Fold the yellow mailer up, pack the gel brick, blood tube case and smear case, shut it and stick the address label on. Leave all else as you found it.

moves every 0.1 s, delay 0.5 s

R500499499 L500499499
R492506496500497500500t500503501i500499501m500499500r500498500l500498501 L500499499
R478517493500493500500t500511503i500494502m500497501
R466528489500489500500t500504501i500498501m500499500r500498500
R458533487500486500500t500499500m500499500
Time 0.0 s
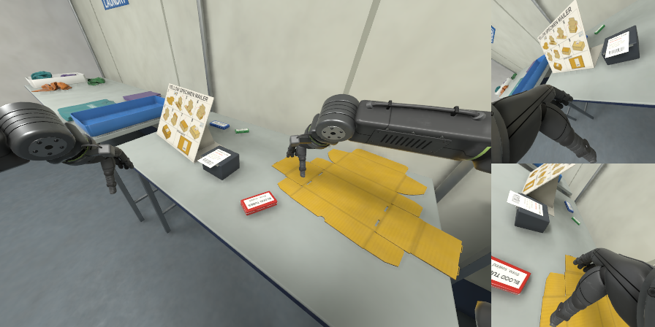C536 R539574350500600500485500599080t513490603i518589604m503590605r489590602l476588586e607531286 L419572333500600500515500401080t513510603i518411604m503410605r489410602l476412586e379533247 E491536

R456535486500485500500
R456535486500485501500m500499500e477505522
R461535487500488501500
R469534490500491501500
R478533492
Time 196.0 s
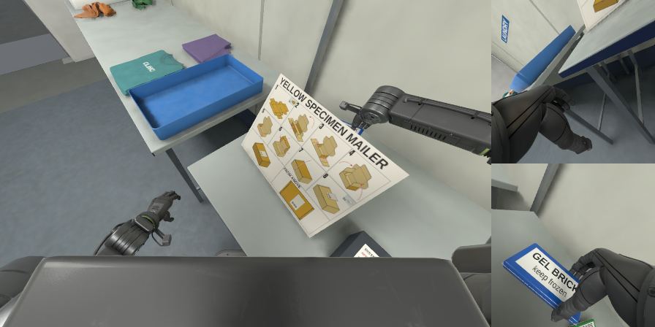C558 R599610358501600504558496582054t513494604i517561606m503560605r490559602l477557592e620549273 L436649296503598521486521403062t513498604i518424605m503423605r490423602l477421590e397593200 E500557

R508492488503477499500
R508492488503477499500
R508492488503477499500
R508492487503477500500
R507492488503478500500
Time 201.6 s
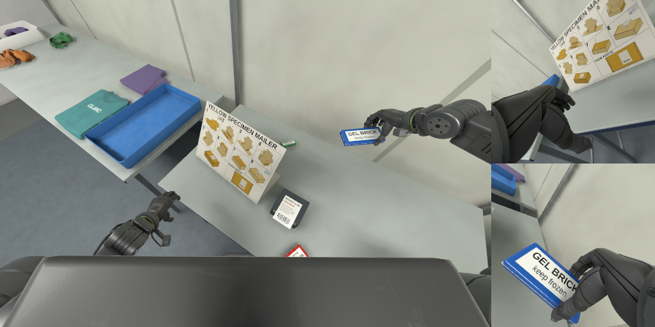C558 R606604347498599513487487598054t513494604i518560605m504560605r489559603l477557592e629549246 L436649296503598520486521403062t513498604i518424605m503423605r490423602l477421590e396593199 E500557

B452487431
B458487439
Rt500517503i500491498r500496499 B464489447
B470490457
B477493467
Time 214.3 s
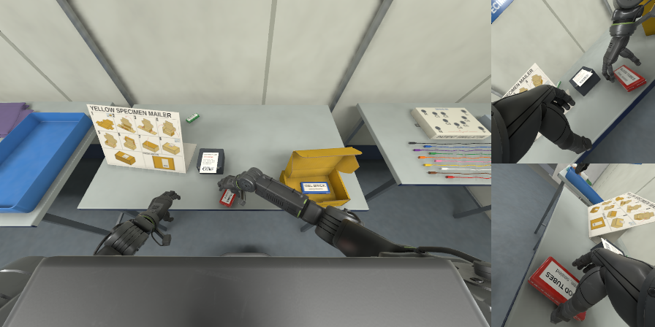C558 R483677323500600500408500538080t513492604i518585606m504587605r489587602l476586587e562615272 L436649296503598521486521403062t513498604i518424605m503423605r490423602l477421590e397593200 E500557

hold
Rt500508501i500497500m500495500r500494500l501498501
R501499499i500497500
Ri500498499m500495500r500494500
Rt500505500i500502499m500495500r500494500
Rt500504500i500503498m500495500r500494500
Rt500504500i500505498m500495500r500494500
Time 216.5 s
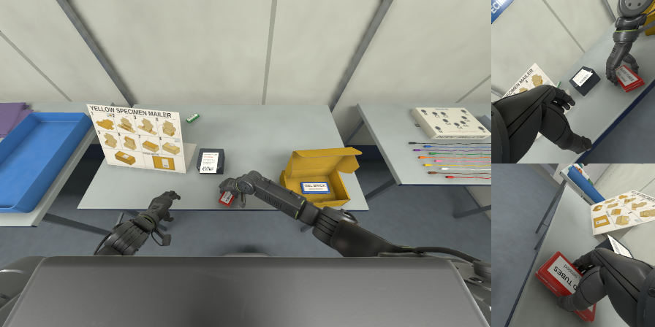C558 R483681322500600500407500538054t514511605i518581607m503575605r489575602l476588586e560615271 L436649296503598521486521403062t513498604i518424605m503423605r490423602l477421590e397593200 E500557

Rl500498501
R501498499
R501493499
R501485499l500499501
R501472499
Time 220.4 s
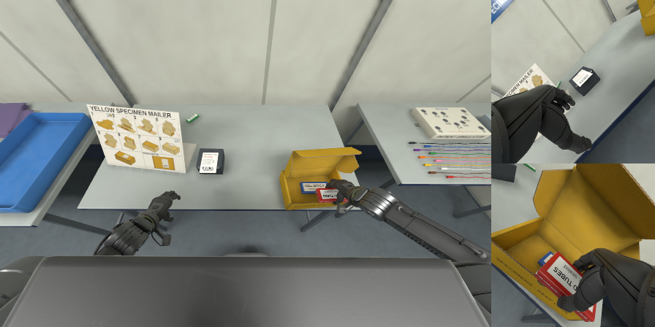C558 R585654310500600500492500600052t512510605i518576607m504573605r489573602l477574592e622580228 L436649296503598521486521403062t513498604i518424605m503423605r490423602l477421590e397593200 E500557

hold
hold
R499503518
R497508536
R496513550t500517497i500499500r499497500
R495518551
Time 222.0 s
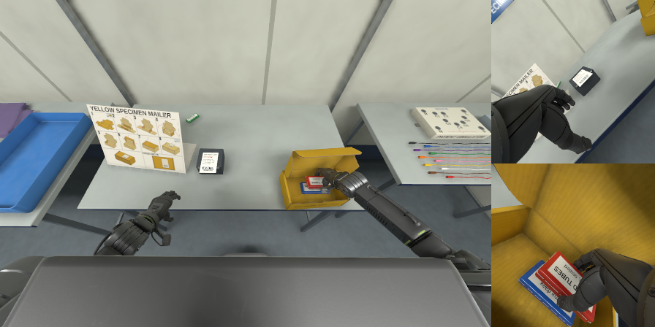C558 R583670331500600500492500600051t513510604i518576607m504573605r488573602l477574592e611598242 L436649296503598521486521403062t513498604i518424605m503423605r490423602l477421590e397593200 E500557

Rt500504500i500499500m500497500r500499500
R500500499t500499500i500501500m500501500r500501500l500501500
Rt500499500i500502500r500502500
Rt500499500i500503500m500502500r500503500l500502499
Rt500498500i500503500m500502500r500503500l500502499
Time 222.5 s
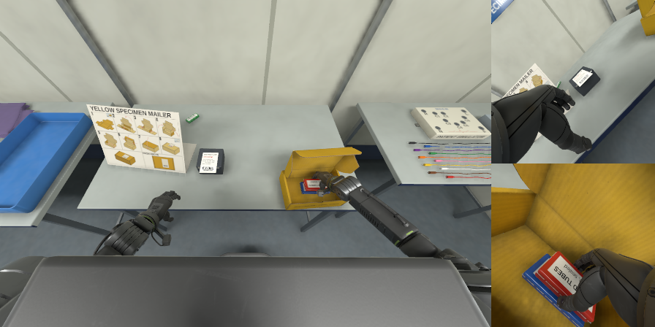C558 R583676332500600500492500600051t513510604i518576607m504573605r488573602l477574592e607602243 L436649296503598521486521403062t513498604i518424605m503423605r490423602l477421590e397593200 E500557

Rt500496500i500503500m500504500r500504500l500504499
Rt500496500l499505498
Rt499493500i500502500l499505498
Ri500502499r501501500
Ri500501499
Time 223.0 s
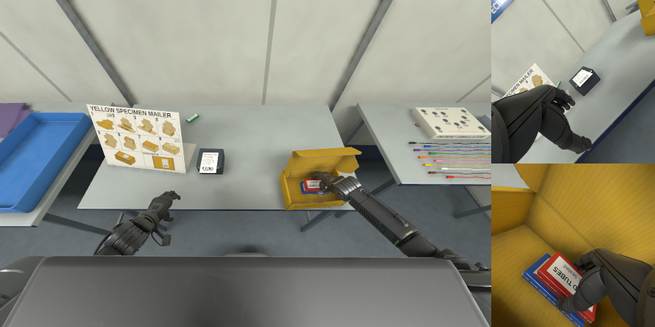C558 R583676332500600500492500600056t514508605i518578607m503575605r488575602l477575592e607602243 L436649296503598521486521403062t513498604i518424605m503423605r490423602l477421590e397593200 E500557

Rt500499500i500502499
Ri500504498
hold
Ri500502498
Ri500499499
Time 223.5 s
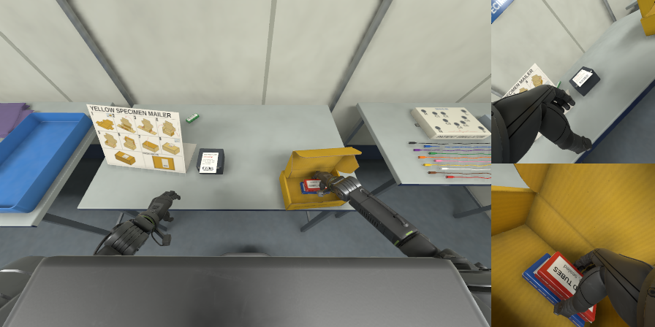C558 R583676331500600500492500600066t513500605i518580607m503579605r489579602l477576591e607602243 L436649296503598521486521403062t513498604i518424605m503423605r490423602l477421590e397593200 E500557

Ri500498499
R500494499i500499499
R500486499
R500472496
R500458491
R502452481
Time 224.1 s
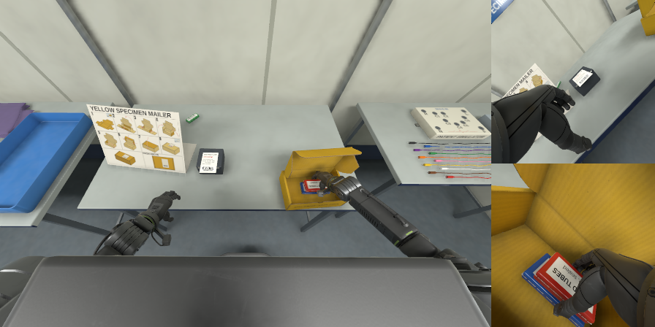C558 R583676331500600500492500600067t513500605i517580606m503579605r489579602l477577591e607602243 L436649296503598521486521403062t513498604i518424605m503423605r490423602l477421590e397593200 E500557

R507456468
R510464456
R513472447
R522479454499501500500t500501500i500499500r500498500l500501500
R538487472497502500500t500506501i500496501m500498500
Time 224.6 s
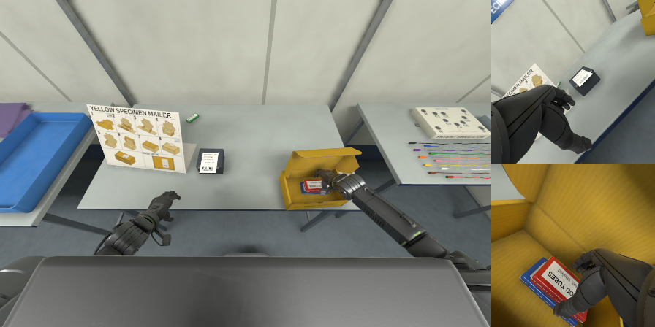C558 R583669331500600500492500600066t513500605i517579605m503579605r489579602l477577591e610599242 L436649296503598521486521403062t513498604i518424605m503423605r490423602l477421590e397593200 E500557

R553494491496503500500t500502500i500498500
R564498503495504500500t500504500i500498500m500499500
R568500507496505500500t500509500i500495500m500498500
R569499507496505500500t499500500i500499500m500499500
R569498507496505499500t500497500i500501500
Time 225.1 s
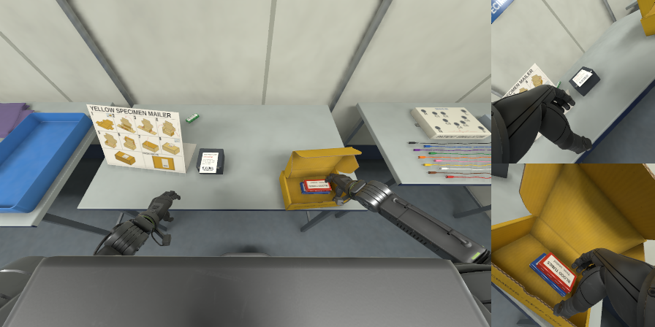C558 R587655315500600501492499600066t513500605i517579605m503579605r489579602l477577591e622582230 L436649296503598521486521403062t513498604i518424605m503423605r490423602l477421590e397593200 E500557

R570498507496505499500
R561495513497505499500
R546491524499503499500
R525486537501500500500
R506481548502498500500
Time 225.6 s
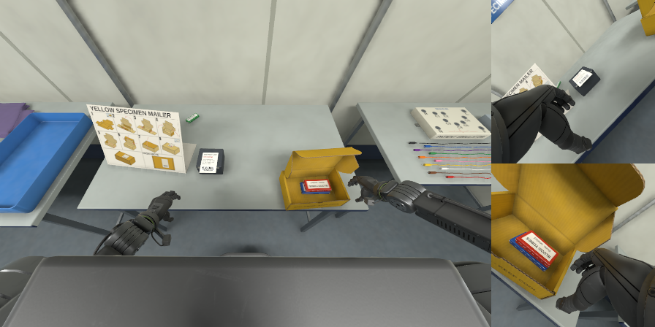C558 R611654314499600495497505600054t513508605i517573606m503576605r489577602l477578591e628564235 L436649296503598521486521403062t513498604i518424605m503423605r490423602l477421590e397593200 E500557

R493477556503496500500
R487475561504496499500
R485474562504496499500
R485474563504496500500
R485474562504496500500
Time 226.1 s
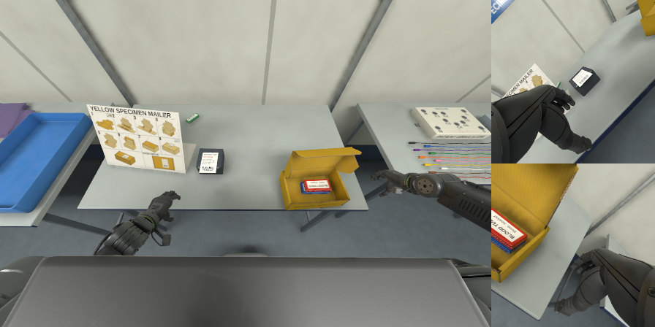C558 R633652321500600492502508600060t513503605i517576605m503576605r489577602l477578591e628566239 L436649296503598521486521403062t513498604i518424605m503423605r490423602l477421590e397593200 E500557

R486473562505495500500
R487477552
R491484533
R495492515
hold
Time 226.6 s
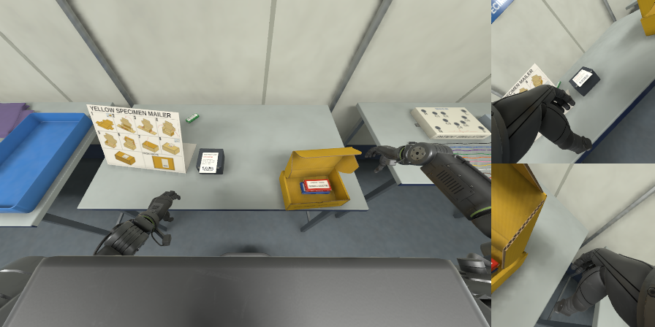C558 R630643344500600495497505600060t513503605i517576605m503576605r489577602l477578591e621580252 L436649296503598521486521403062t513498604i518424605m503423605r490423602l477421590e397593200 E500557

hold
hold
hold
B505502506
B512506516
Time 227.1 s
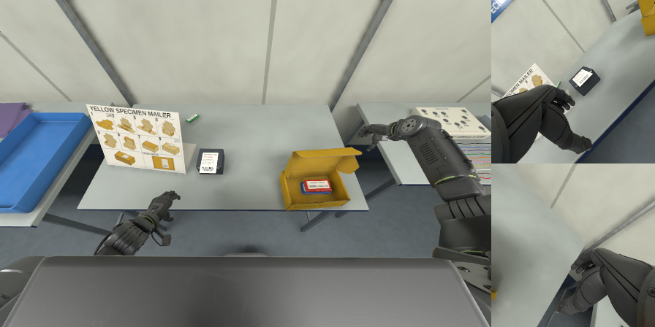C558 R626635362500600499493501600060t513503605i517576605m503576605r489577602l477578591e613583267 L436649296503598521486521403062t513498604i518424605m503423605r490423602l477421590e397593199 E500557

B522511528
B530515539
B538520550
B545524559
B551528567
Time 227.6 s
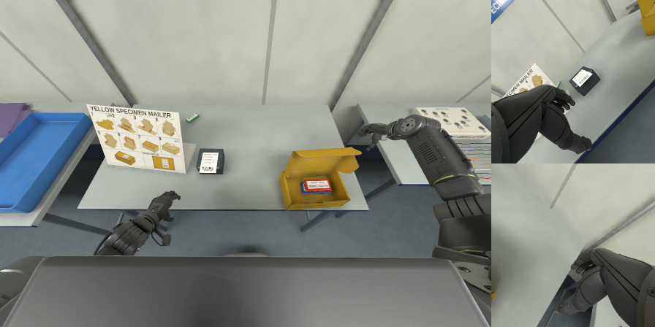C558 R626635363500600500493500600060t513503605i517576605m503576605r489577602l477578591e613583268 L436649296503598521486521403062t513498604i518424605m503423605r490423602l477421590e396593201 E500557

B555530573
B558533578
B561534581
B562535582
B561534582
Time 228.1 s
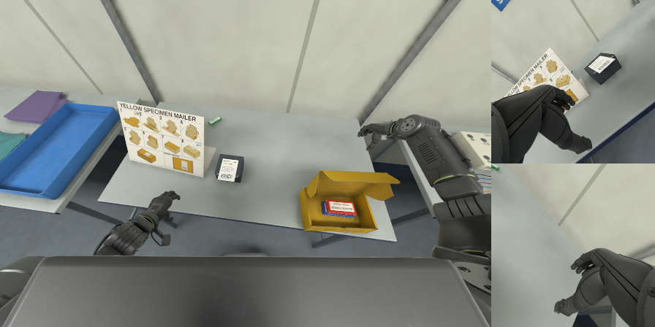C558 R625635363500600500493500600060t513503605i517576605m503576605r489577602l477578591e612583268 L435649296503598521486521403062t513498604i518424605m503423605r490423602l477421590e396593200 E500557

B559533579
B556531575
B551529569
B546525561
B539521552
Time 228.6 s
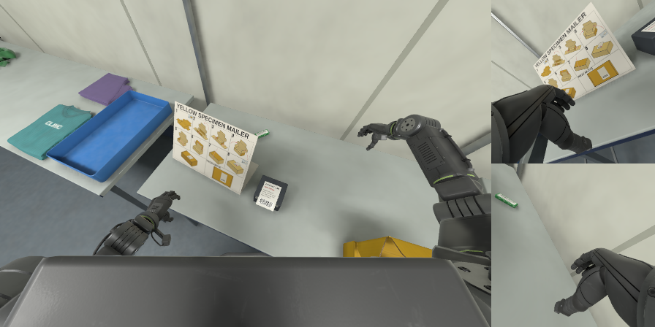C558 R625635363500600500493500600060t513503605i517576605m503576605r489577602l477578591e613583268 L435649296503598521486521403062t513498604i518424605m503423605r490423602l477421590e396593200 E500557

B532516542
B523512531
B515507519
B506503508
hold
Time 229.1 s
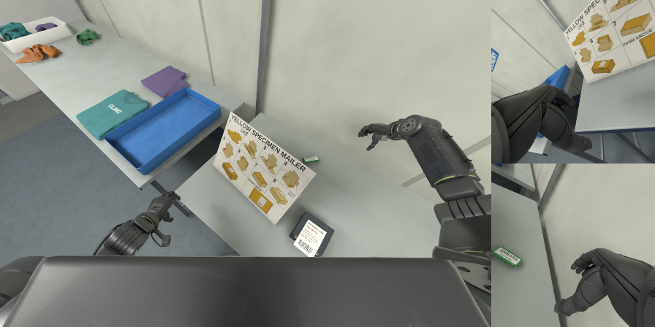C558 R626635362500600499493501600060t513503605i517576605m503576605r489577602l477578591e614583266 L436649295503598520486521403062t513498604i518424605m503423605r490423602l477421590e397593198 E500557

hold
hold
hold
hold
hold
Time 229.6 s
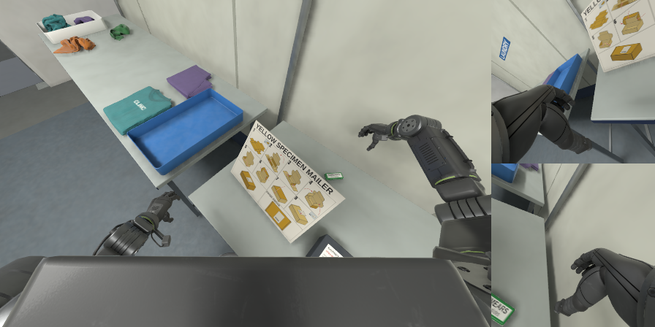C558 R626635362500600499493501600060t513503605i517576605m503576605r489577602l477578591e614583266 L436649295503598521486521403062t513498604i518424605m503423605r490423602l477421590e398593198 E500557

hold
hold
hold
hold
hold
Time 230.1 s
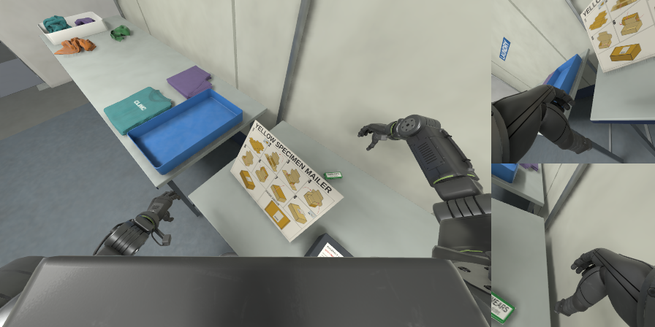C558 R626635363500600500493500600060t513503605i517576605m503576605r489577602l477578591e613583268 L436649296503598520486521403062t513498604i518424605m503423605r490423602l477421590e397593200 E500557

R487513488501499500500
R474526476
R465540467
R463547465
R464551467
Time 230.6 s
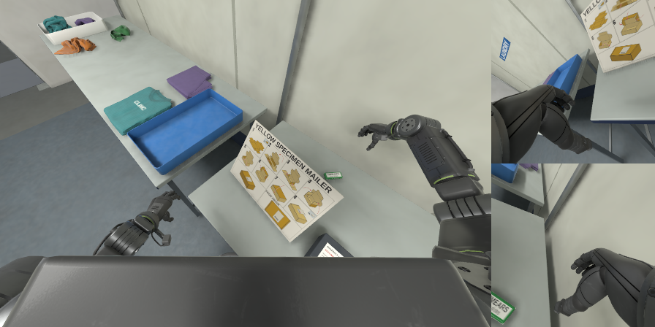C558 R626635363500600500493500600060t513503605i517576605m503576605r489577602l477578591e613583268 L436649296503598521486521403062t513498604i518424605m503423605r490423602l477421590e397593200 E500557

R467553471499501500500
R476552480
R486550488
R495548495
R499544498
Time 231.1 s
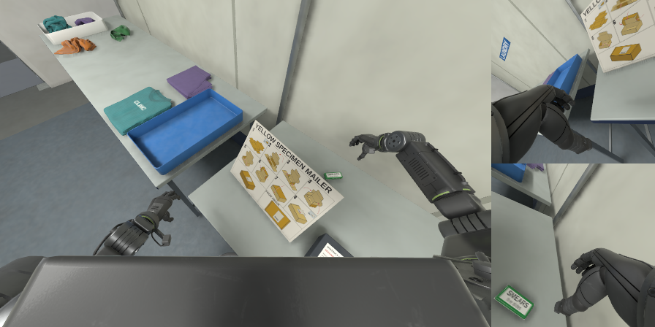C558 R617645355500600501492499600060t513503605i517576605m503576605r489577602l477578591e615587259 L436649296503598521486521403062t513498604i518424605m503423605r490423602l477421590e397593200 E500557

R500532499
hold
hold
hold
hold
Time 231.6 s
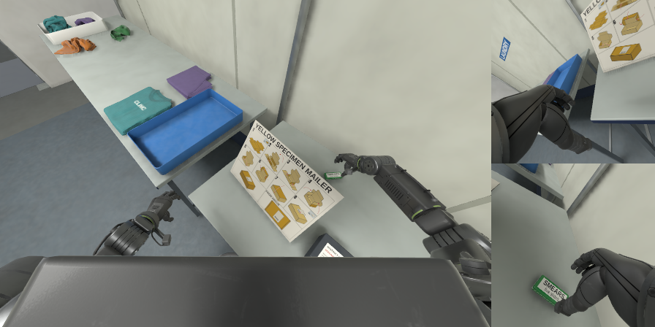C558 R609666347500600500493500600060t513503605i517576605m503576605r489577602l477578591e610595255 L436649296503598521486521403062t513498604i518424605m503423605r490423602l477421590e397593200 E500557

hold
hold
hold
R499498499
hold
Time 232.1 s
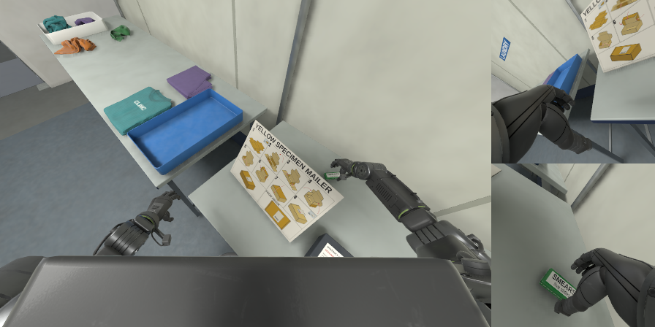C558 R609674347500600500493500600060t513503605i517576605m503576605r489577602l477578591e607598258 L436649296503598521486521403062t513498604i518424605m503423605r490423602l477421590e397593200 E500557

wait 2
R501508501
R501516502
R501521502
R500518501
R500511500
R500505499
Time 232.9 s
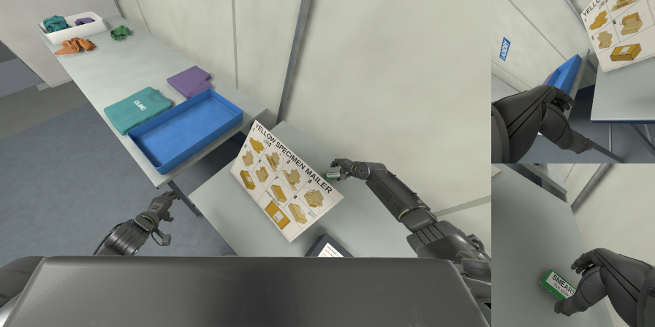C558 R609674347500600500493500600060t513503605i517576605m503576605r489577602l477578591e607598257 L436649296503598521486521403062t513498604i518424605m503423605r490423602l477421590e397593200 E500557

hold
hold
Ri500498500m500497500r500497500l500498501
Rt500503500i500496500m500495500r500495500l500496501
Ri500496500m500495500r500495500l500496501
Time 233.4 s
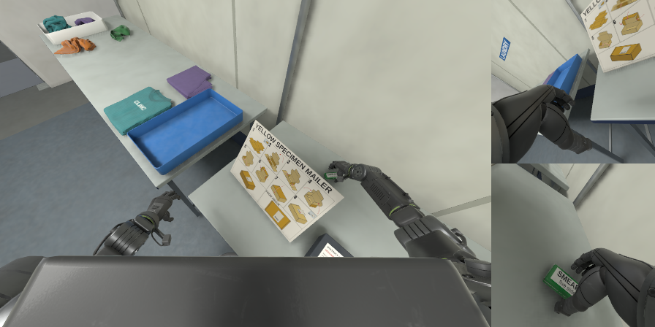C558 R609681348500600500493500600060t513503605i517576605m503576605r489577602l477578591e603601261 L436649296503598521486521403062t513498604i518424605m503423605r490423602l477421590e397593200 E500557

Ri500496500m500495500r500495500l500494500
Rt500503500i500496500m500495500r500495500l500495500
Ri500496500m500495500r500495500l500496500
Rt500503500i500495500m500495500r500495500l500495500
Ri500495500m500495500r500495500l500495500
Rt500503500i500495500m500495500r500495500l500496500
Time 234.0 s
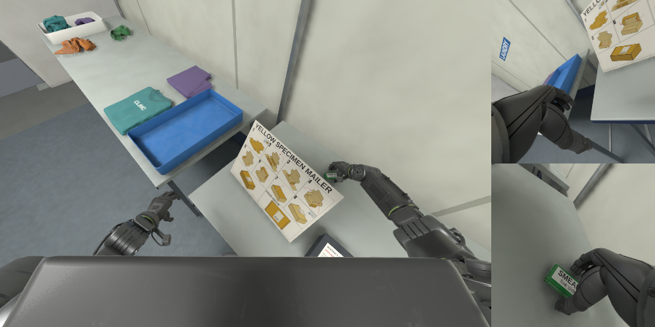C558 R609681348500600500493500600054t513505605i517572605m503572605r489572602l477574592e602601261 L436649296503598521486521403062t513498604i518424605m503423605r490423602l477421590e397593200 E500557

Rt500503500i500495500m500495500r500495500l500495500
Rt500504500i500495500m500495500r500495500l500495500
Rt500504500i500494500m500495500r500495500
Rt500505500i500494500m500495500r500495500l500495500
Rt500505500i500494500m500495500r500495500l500495500
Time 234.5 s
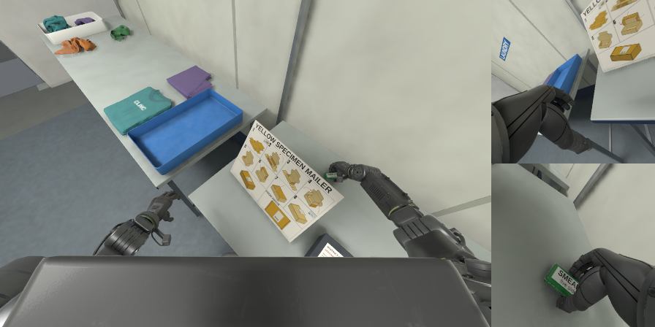C558 R609681348500600500493500600043t513508605i517565605m504564605r489565602l477565592e602601261 L436649296503598521486521403062t513498604i518424605m503423605r490423602l477421590e397593200 E500557

Rt500501500i500494500m500499500r500495500l500495500
Rt500508499i500497499m500499499r500495500l500495500
Rt500516497i500495498m500497499r500498499
Rt501523495i500492497m500495498r500497499
Rt500521495
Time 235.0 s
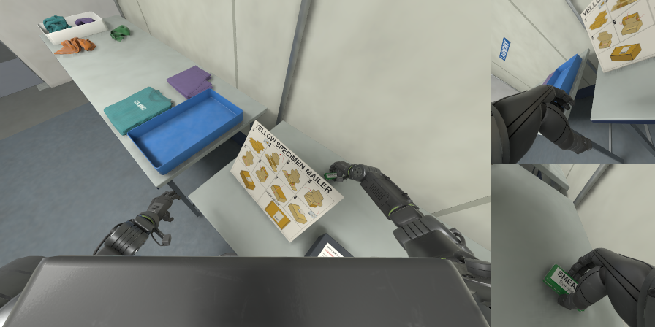C558 R609681348500600500493500600032t513513605i517557606m504557606r489557602l477558592e602601261 L436649296503598521486521403062t513498604i518424605m503423605r490423602l477421590e397593200 E500557

Rt500521495i500488497m500493498r501497499l500498500
hold
hold
R500493499r500497499
R500486499
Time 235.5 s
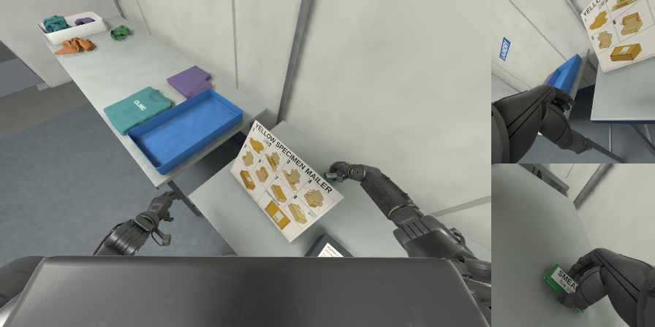C558 R609681348500600500493500600029t514515605i518556605m503556605r489555602l477553592e602601261 L436649296503598521486521403062t513498604i518424605m503423605r490423602l477421590e397593200 E500557

R500471499
R499458499
R500447499
R499443501
R498443509
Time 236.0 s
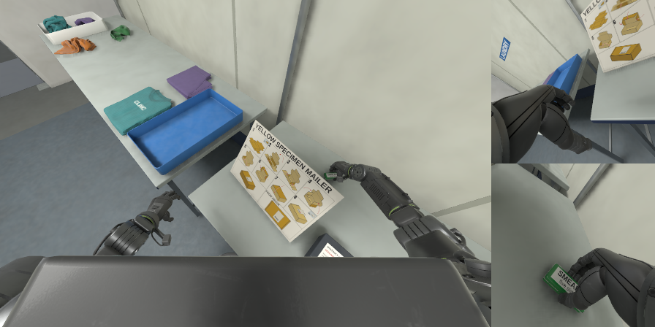C558 R609680348500600500493500600029t514515605i518556606m503556605r490555602l477551592e603601261 L436649296503598521486521403062t513498604i518424605m503423605r490423602l477421590e397593200 E500557

R496444518
R494446525
R494446529500499501500
R493447530
R493449529
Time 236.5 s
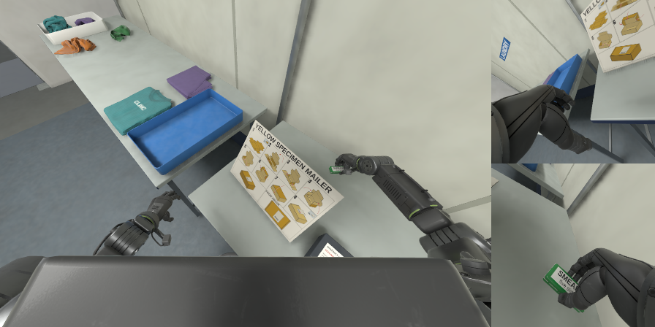C558 R609663348501600500493500600029t514515605i518556606m503556605r489555602l477551592e610595256 L436649296503598521486521403062t513498604i518424605m503423605r490423602l477421590e397593200 E500557

R495463521501499500500
R497478511
Rt499521496
hold
hold
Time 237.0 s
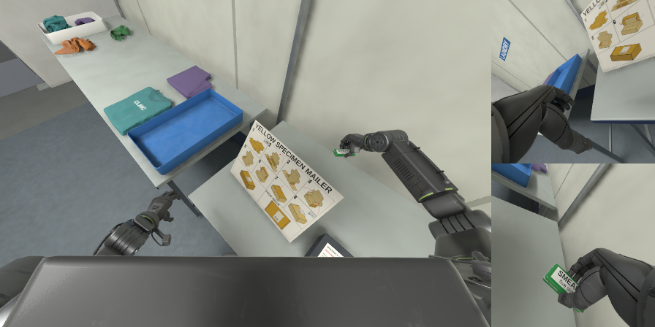C558 R607642359500600500492500600029t514515605i518556606m503556605r489555602l477551592e613589261 L436649296503598521486521403062t513498604i518424605m503423605r490423602l477421590e397593200 E500557

hold
B498499498
B493496491
B485491481
B475486471
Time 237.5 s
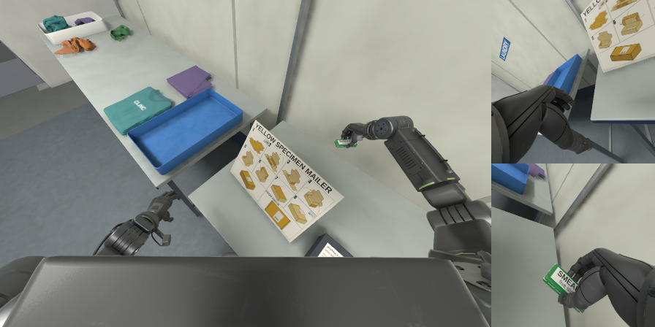C558 R606635363500600500492500600029t513514605i518556606m503555605r489555602l477551592e612587265 L436649296503598521486521403062t513498604i518424605m503423605r490423602l477421590e397593200 E500557

B467482461
B459478452
B453475444
B447472438
R500499499 B442470432
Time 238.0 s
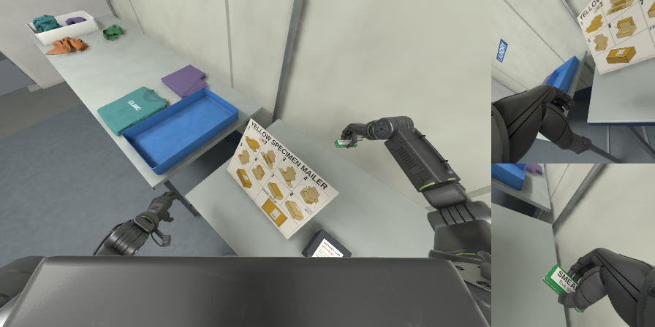C558 R606635362500600500492500600029t513514605i518556606m503555605r489555602l477551592e612587266 L436650295503598520486521403062t513498604i518424605m503423605r490423602l477421590e398593198 E500557

B438468428
B435467425
B434467424
B434467423
B436468425
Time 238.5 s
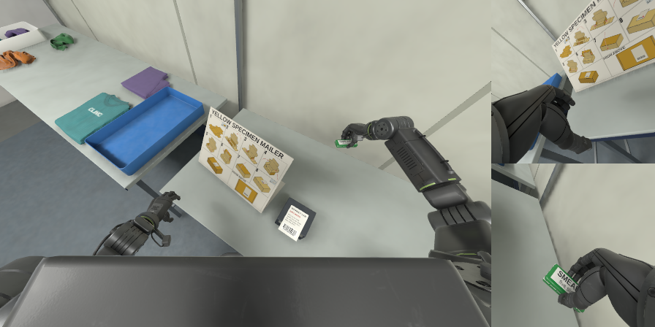C558 R606635362500600500492500600029t513514605i518556606m503555605r489555602l477551592e610587270 L436649295503598521486521403062t513498604i518424605m503423605r490423602l477421590e396593199 E500557

B439469428
B442470433
B447472438
B453475444
B460479452
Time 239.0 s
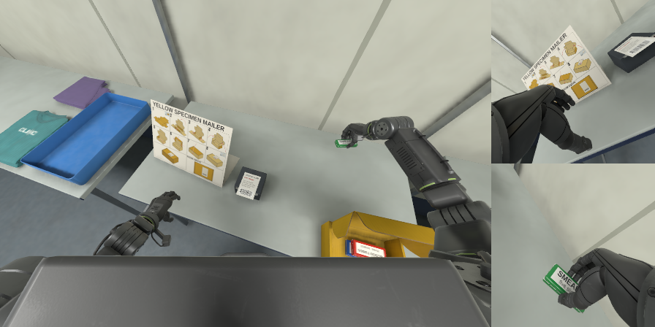C558 R606635363500600500492500600029t513514605i518556606m503555605r489555602l477551592e608587271 L435649296503598521486521403062t513498604i518424605m503423605r490423602l477421590e395593200 E500557

B467482462
B476486472
B485491481
B493496491
hold
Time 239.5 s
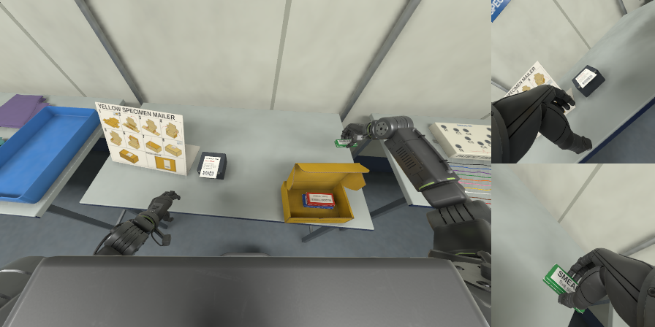C557 R606635363500600501492499600029t513514605i518556606m503555605r489555602l477551592e609587270 L435649296503598521486521403062t513498604i518424605m503423605r490423602l477421590e395593201 E500557

hold
hold
hold
hold
R506507478
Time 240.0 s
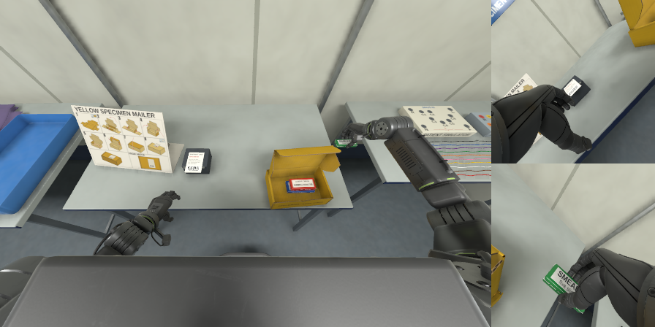C557 R606635363500600501492499600029t513514605i518556606m503555605r489555602l477551592e611587266 L435649296503598521486521403062t513498604i518424605m503423605r490423602l477421590e396593201 E500557

R511516459500501500500
R516522442
R518524435500502500500
R519525434
R519526434499502500500
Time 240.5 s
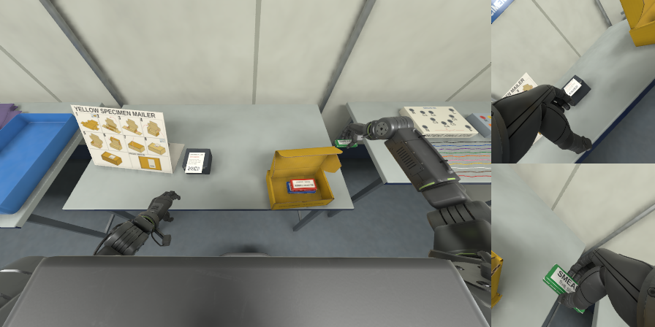C558 R606635363500600500492500600029t513514605i518556606m503555605r489555602l477551592e612587265 L436649296503598521486521403062t513498604i518424605m503423605r490423602l477421590e397593200 E500557

R518526435
R515525437
R502521445499501501500
R485516454
R461510468499500501500
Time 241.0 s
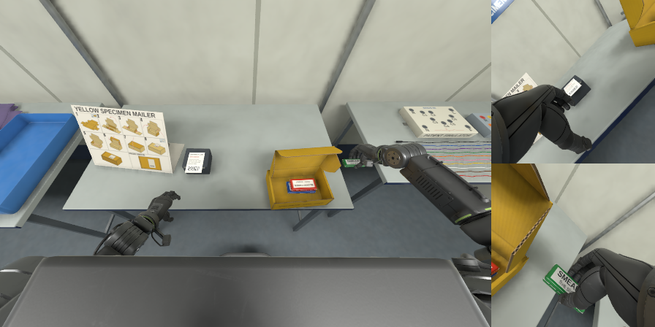C558 R613644341500600501494499600029t513514605i518556606m503555605r489555602l477551592e621582248 L436649296503598521486521403062t513498604i518424605m503423605r490423602l477421590e397593200 E500557

R444505479499499500500
R433501487
R429499491500499500500
R428499492
R428499492501498500500
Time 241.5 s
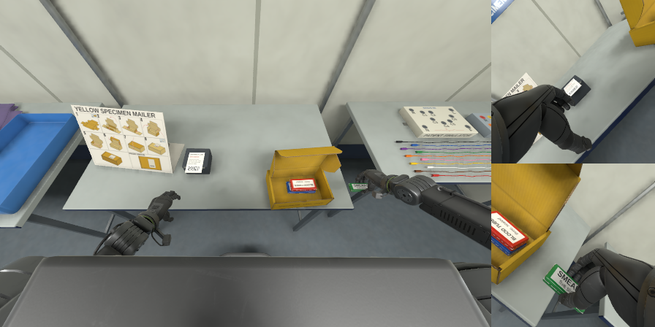C558 R615653319500600500496500600029t513514605i518556606m503555605r489555602l477551592e627568235 L436649296503598521486521403062t513498604i518424605m503423605r490423602l477421590e397593200 E500557

R428499492
R427499491
R427499491500498501500
R427499491
R428499492500498501500
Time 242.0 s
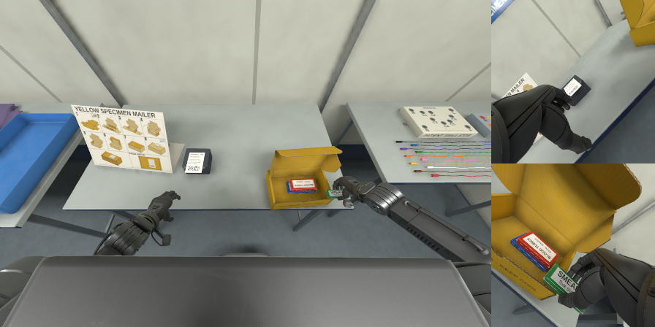C558 R589654313500600499494501600029t513514605i518556606m503555605r489555602l477551592e622582227 L436649296503598521486521403062t513498604i518424605m503423605r490423602l477421590e397593200 E500557

R431500495
R448504512
R468511529
R486522533
R496533526e486509519
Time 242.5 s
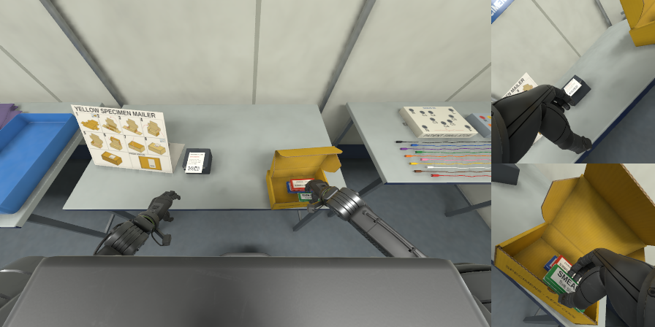C558 R560654310500600500492500600029t513514605i518556606m503555605r489555602l477551592e608601226 L436649296503598521486521403062t513498604i518424605m503423605r490423602l477421590e397593200 E500557

R499540514
R501543505
R501543500
R501541498
R501533499
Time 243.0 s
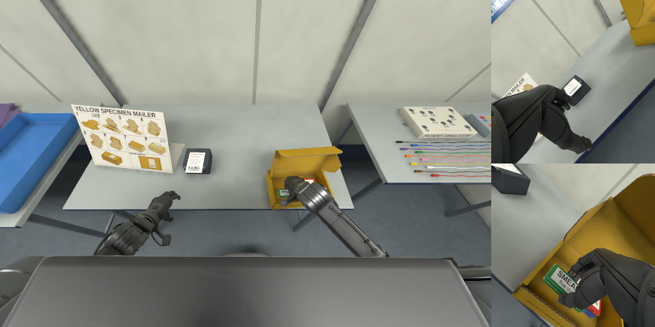C558 R544658317500600500491500600029t513514605i518556606m503555605r489555602l477551592e593614233 L436649296503598521486521403062t513498604i518424605m503423605r490423602l477421590e397593200 E500557

R501523499
R500514500
R500509499
R500506499
Rt499516497i499492498m501495498r501498499
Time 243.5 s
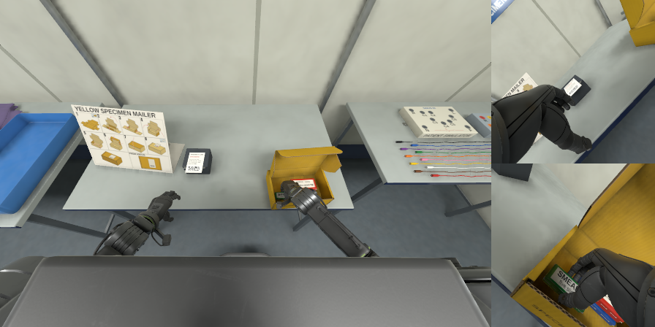C558 R543675319499600500491500600029t513514605i518556606m503555605r489555602l477551592e588617235 L436649296503598521486521403062t513498604i518424605m503423605r490423602l477421590e397593200 E500557

Rt500506499i500497499m500498499r500499500
Rt500499500i500501500m500501500r500501500
Rt500499500i500501500r500501500l500502500
Rt500498500i500502500m500502500r500502500l500503500
Rt500498500i500502500m500503500r500503500l500504500
